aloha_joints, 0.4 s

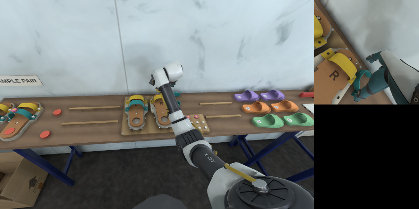R joints 43 19 83 -1 -88 0, 595 -430 84, -12 -25 -96, 97 -22 -6, 96, tips 15 -11 123, 23 105 125, 7 105 125, -9 40 66, -22 39 60. Torso joints 272. Base. Head -30 40. Camera 113 -46 583, 60 -38 -71, -49 -87 5
[0.751, 0.330, 1.442, -0.014, -1.543, -0.007, 1.00, 0.015, -0.011, 0.123, 0.023, 0.105, 0.125, 0.007, 0.105, 0.125, -0.009, 0.040, 0.066, -0.022, 0.039, 0.060, 0.272, 0.000, 0.000, 0.000, -0.518, 0.698]

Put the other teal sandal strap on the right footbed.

[0.791, 0.326, 1.266, -0.236, -1.476, 0.225, 1.00, 0.015, -0.011, 0.123, 0.023, 0.105, 0.125, 0.007, 0.105, 0.125, -0.010, 0.040, 0.066, -0.021, 0.039, 0.059, 0.272, 0.000, 0.000, -0.001, -0.515, 0.699]
